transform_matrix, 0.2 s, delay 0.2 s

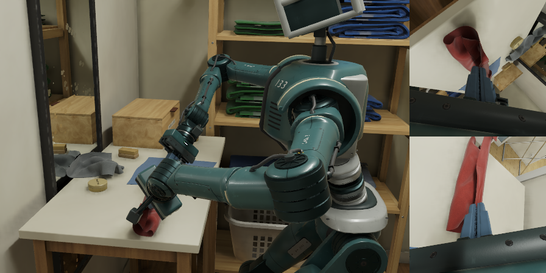R 430 18 78, 35 69 -64, 62 34 71, 2. L 419 208 81, 34 -70 -63, 64 -32 70, 0. Base. Camera 191 1116 542, 11 -95 -30, -99 -12 2
right matrix: -0.706 0.617 0.348 0.430 0.639 0.342 0.689 0.018 0.306 0.709 -0.635 0.078; gripper: 0.002
left matrix: 0.693 0.636 0.340 0.419 0.639 -0.322 -0.699 0.208 -0.334 0.702 -0.629 0.081; gripper: 0.000
base: 0.000 0.000 0.000

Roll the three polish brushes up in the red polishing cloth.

right matrix: -0.787 0.511 0.346 0.423 0.580 0.424 0.695 0.018 0.209 0.748 -0.630 0.073
left matrix: 0.775 0.533 0.340 0.411 0.587 -0.408 -0.700 0.208 -0.234 0.742 -0.628 0.076
